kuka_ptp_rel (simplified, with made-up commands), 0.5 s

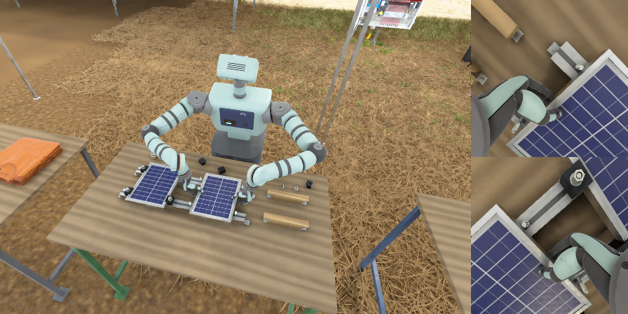R joints 70 52 -54 99 -121 96 -63, 519 -90 49, -1 83 -56, 1 -56 -83, 15, tips 11 24 104, 14 51 106, 3 52 105. L joints 83 57 -72 101 -108 81 -53, 516 81 49, 2 -82 -57, 1 -57 82, 15, tips 14 -24 104, 19 -51 105, 4 -52 105. Torso joints 203. Base. Camera 1162 195 966, -71 -13 -70, -21 98 3

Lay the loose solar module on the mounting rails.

R: PTP_REL {A1 0.28, A2 -0.07, A3 -0.21, A4 -0.08, A5 -0.06, A6 0.21, A7 0.02}
R: GRIP(25.5)
R: SET_thumb({thumb_x -0.9, thumb_y -15.2, thumb_z 2.3})
R: SET_index({index_x -1.1, index_y 15.0, index_z 1.8})
R: SET_middle({middle_x -0.5, middle_y 10.6, middle_z 1.5})
L: PTP_REL {A1 0.10, A2 -0.11, A3 -0.03, A4 -0.02, A5 -0.02, A6 0.03, A7 0.10}
L: GRIP(24.8)
L: SET_thumb({thumb_x -1.0, thumb_y 14.8, thumb_z 2.4})
L: SET_index({index_x 0.9, index_y -13.8, index_z 2.2})
L: SET_middle({middle_x 0.0, middle_y -11.0, middle_z 1.6})
